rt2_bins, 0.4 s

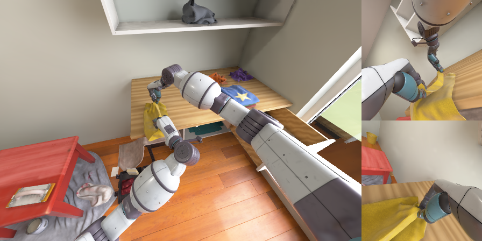R 877 164 866, 5 8 -100, 60 79 10, 0, tips 22 49 153, 26 66 155, 6 60 154. L 658 111 863, 57 46 -68, -52 -44 -74, 0, tips 21 -48 154, 30 -65 156, 5 -60 155. Base. Head 0 46. Camera 229 0 1350, 69 0 -72, 0 -100 0

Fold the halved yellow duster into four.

0 125 114 112 123 132 128 255 128 128 128 128 128 128 128 128 128 125 114 113 134 126 132 255 128 128 128 128 128 128 128 128 128 128 128 128 128 128
